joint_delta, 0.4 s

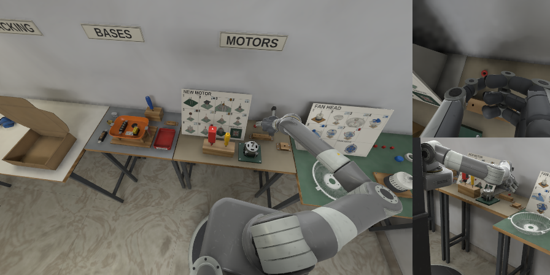R joints 64 102 80 103 81 -52 -44, 730 1 80, 54 34 -77, 29 -93 -21, 0, tips 0 0 176, 30 14 132, 0 14 133, -30 14 132. Torso joints 849. Base. Camera 9 175 905, 54 14 -83, 26 -97 0

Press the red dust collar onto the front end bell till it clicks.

R515493497485529513456500t500500501i500500500m500501500r500500500
